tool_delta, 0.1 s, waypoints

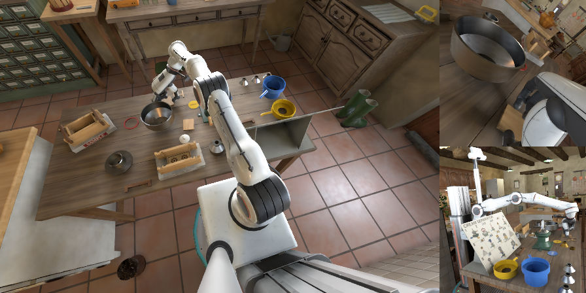R -308 733 689, -1 100 0, -89 -1 -46, 29, tips 22 32 159, 23 102 159, 9 62 99, -14 58 88, -30 57 80. Base. Camera 739, 0 88 47, 100 0 0

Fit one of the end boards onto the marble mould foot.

R499500499500500499485t500504498i500495498m500500497r500501497l500500498 B500500500
